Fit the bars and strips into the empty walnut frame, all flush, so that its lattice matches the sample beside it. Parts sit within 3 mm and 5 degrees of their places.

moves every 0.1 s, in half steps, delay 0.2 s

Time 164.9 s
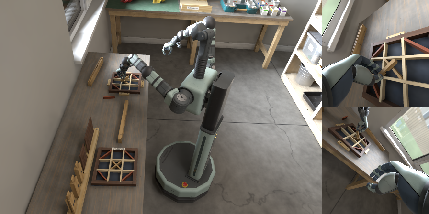C544 R530767686500600500401500516016t513525604i520554605m506554605r492534555e591677641 L445799638513598488573482434004t512470604i520454606m505453605r492464547e496735570

hold
hold
hold
hold
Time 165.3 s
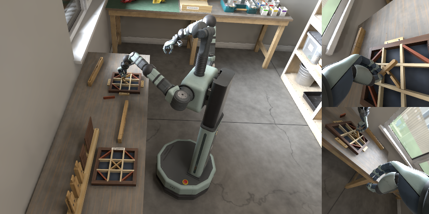C544 R531767690500600500401500516016t513525604i520554605m506554605r492534555e593677645 L446799642513598488573482434004t512470604i520454605m505453605r492464547e497734575

hold
hold
hold
hold
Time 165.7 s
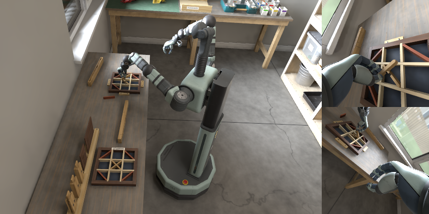C544 R531767690500600500401500516016t513525604i520554605m506554605r492534555e593678645 L446799642513598488573482434004t512470604i520454605m505453605r492464547e498735575

L501508491499498498500
L501520489501494497500
L501524489501494497500
L500520487501494496500
